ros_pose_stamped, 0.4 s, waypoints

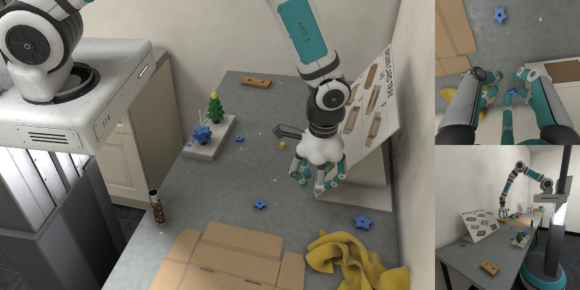R 556 117 927, 0 0 -100, 92 39 0, 37, tips 0 -27 147, 25 -8 147, 16 22 147, -16 21 146, -25 -8 147. Base. Camera 507 -533 1568, -21 74 -64, 97 21 -7
pose: {position: {x: 0.5560, y: 0.1168, z: 0.9272}, orientation: {x: -0.551, y: -0.835, z: 0.002, w: 0.002}}
gripper: {position: 0.0374}
thumb: {thumb_x: 0.0000, thumb_y: -0.0268, thumb_z: 0.1468}
index: {index_x: 0.0252, index_y: -0.0081, index_z: 0.1466}
middle: {middle_x: 0.0157, middle_y: 0.0216, middle_z: 0.1467}
ring: {ring_x: -0.0156, ring_y: 0.0214, ring_z: 0.1464}
little: {little_x: -0.0253, little_y: -0.0081, little_z: 0.1468}
base: {forward: 0.0000, left: 0.0000, turn_left: 0.000}

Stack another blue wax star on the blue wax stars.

pose: {position: {x: 0.6419, y: 0.0872, z: 0.8953}, orientation: {x: -0.621, y: -0.784, z: 0.003, w: 0.000}}
gripper: {position: 0.0373}
thumb: {thumb_x: 0.0000, thumb_y: -0.0273, thumb_z: 0.1464}
index: {index_x: 0.0256, index_y: -0.0082, index_z: 0.1468}
middle: {middle_x: 0.0152, middle_y: 0.0214, middle_z: 0.1470}
ring: {ring_x: -0.0158, ring_y: 0.0220, ring_z: 0.1468}
little: {little_x: -0.0249, little_y: -0.0083, little_z: 0.1469}
base: {forward: 0.0000, left: 0.0002, turn_left: 0.000}
